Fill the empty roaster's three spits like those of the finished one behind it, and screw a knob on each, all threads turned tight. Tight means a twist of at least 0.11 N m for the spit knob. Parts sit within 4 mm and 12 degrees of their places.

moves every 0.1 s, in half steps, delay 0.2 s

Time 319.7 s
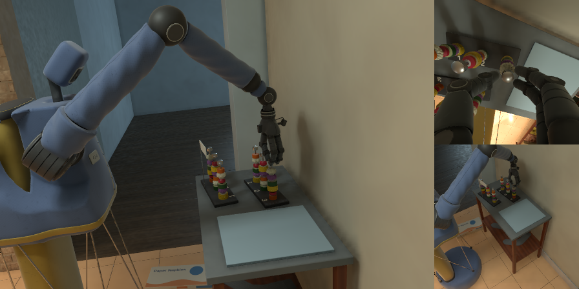C518 R546636607500600500546500411029t500474676i515525678m485525678e464494541

R496496502498440500500t500504500i500495500m500496500
R498498502500476500500t500504500i500495500m500496500
R498498502t500499500i500495500m500496500
R498498502500504500500t500501500i500499500m500501500
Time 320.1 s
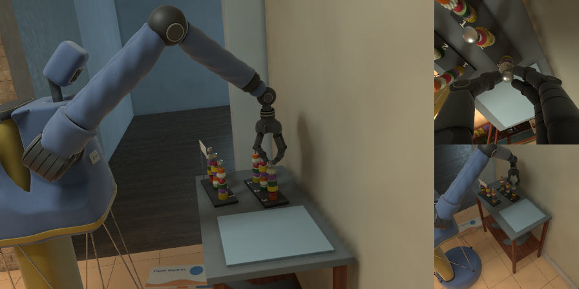C518 R545636607500600500589500454019t500478676i515519678m485520678e464494541

R498498502500536500500t500506498i500496498m500497499
R498498504500576500500t500513495i500492496m500492497e535538464
R500498502500600500500t500514495i500490496m500489496
R500498500500608500500t500514495i500489496m500488496
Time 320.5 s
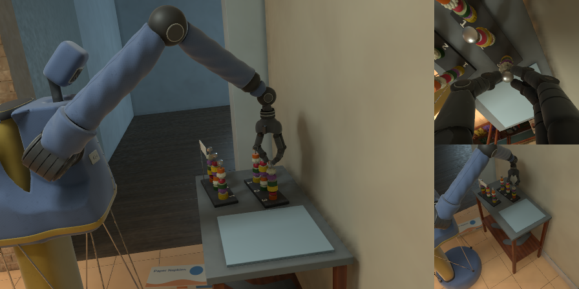C518 R545636607500600500584500446016t500480677i515517678m485519678e465495540

R498498502500606498500t500515494i500489496m500488496
R498498502500606498500
R498498502500606500500
R498498502500604500500
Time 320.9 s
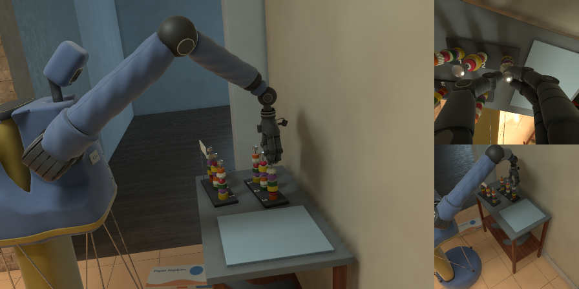C518 R546636607500600500521500402013t500482676i515515677m485518677e472503530

R498500502500602500500
R498500502500600500500e525540486
R498498502500600500500
R496500502500602500500
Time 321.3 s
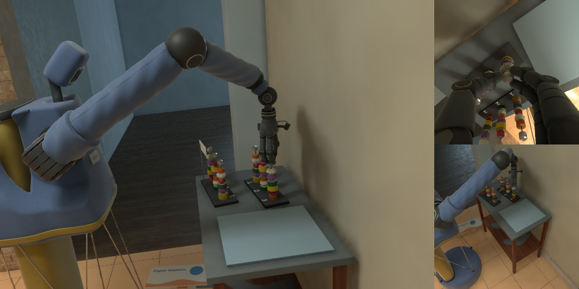C518 R546636607500600500443500418012t500482676i515515677m485518677e478512524

R496500502500600500500
R496500502500598498500e519536491
R496500502498598498500
R496500502500598500500
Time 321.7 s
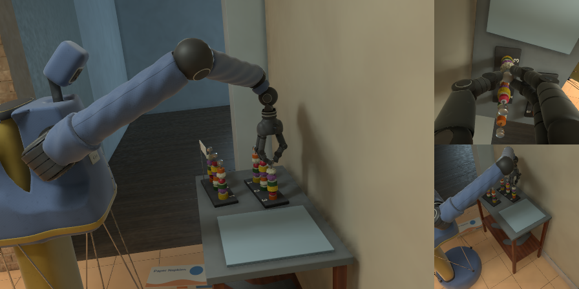C518 R547636606500600501402500481012t500481676i515515677m485517677e482520519

R496500502500596500500
R496500502500596500500e514532495
R496500504500598498500
R496500504500596498500
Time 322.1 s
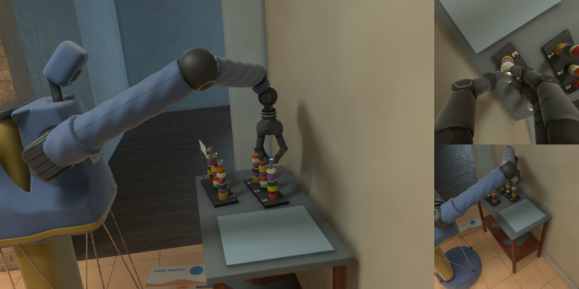C518 R546636606500600500415500553012t500482676i515515677m485517677e486527516

R496500502500596500500e512532497
R496500504500596500500
R496500504500594500500
R496500502500592498500e508522499
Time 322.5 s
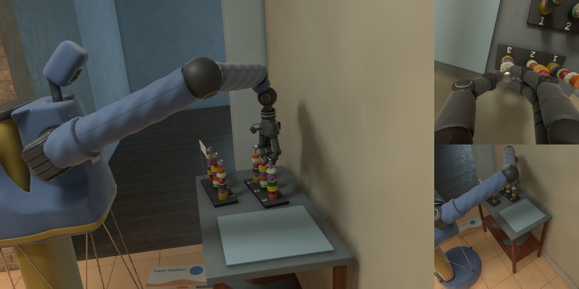C518 R546636606500600500474500597012t500482676i515515677m485517677e488533514

R496500502500590498500e504508504
R496500504500586500500e502500506
R498500504500584500500e499494510
R498500502500584498500t500515493m500487495
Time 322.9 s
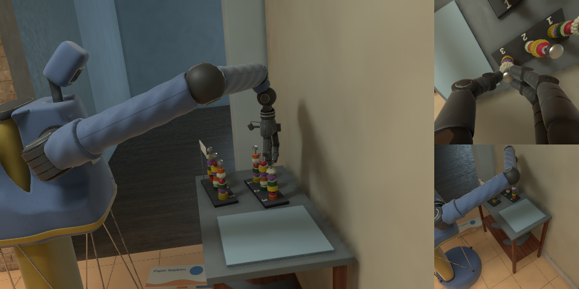C518 R545636606500600500544500590012t500482676i515515677m485518678e489536513

R496498502500588498500e506516500
R498500502500592500500
R500500502500586500500t500514494i500493497m500485494e508520503
R500498498500554500500i500496498m500483493
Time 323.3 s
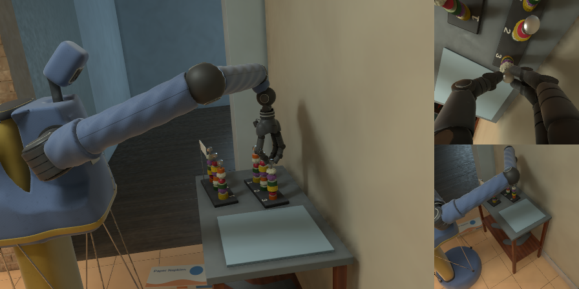C518 R545636606500600500590500544011t500482675i515513677m485519678e489537513

Ri500499500
hold
hold
R498498496498504500500t500507497m500491497e498496504
